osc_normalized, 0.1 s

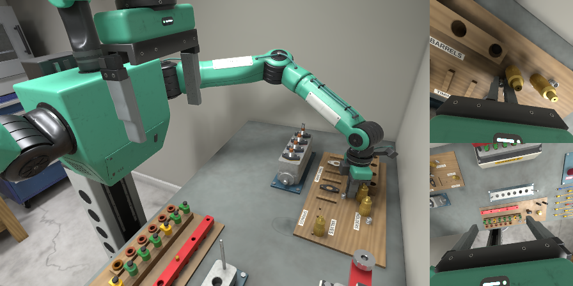R 465 -187 474, 0 0 -100, 0 -100 0, 110. L 717 302 23, 0 0 -100, 33 -95 0, 12. Base. Camera 674 -411 592, -47 73 -50, 87 49 -9

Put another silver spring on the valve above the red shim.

[0.000, 0.000, 0.000, 0.000, 0.000, 0.000, -1.00, -0.007, 0.002, 0.059, 0.000, 0.000, 0.000, 0.87, 0.000, 0.000, 0.000]
